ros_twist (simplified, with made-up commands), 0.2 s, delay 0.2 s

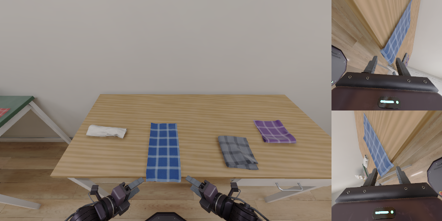R 288 -112 874, 60 60 -53, -37 -38 -85, 54. L 281 117 874, 60 -59 -53, 38 -37 85, 53. Base. Head 0 45. Camera 132 -1 1483, 71 0 -71, 0 -100 0

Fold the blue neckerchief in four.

right_twist: {linear: {x: -0.017, y: 0.024, z: -0.055}, angular: {x: 0.20, y: -0.23, z: -0.12}}
right_gripper: {position: 0.054}
left_twist: {linear: {x: -0.013, y: -0.019, z: -0.060}, angular: {x: -0.21, y: -0.26, z: 0.15}}
left_gripper: {position: 0.053}
cmd_vel: {linear: {x: 0.000, y: 0.000}, angular: {z: 0.00}}
head: {pan: 0.00, tilt: 0.00}
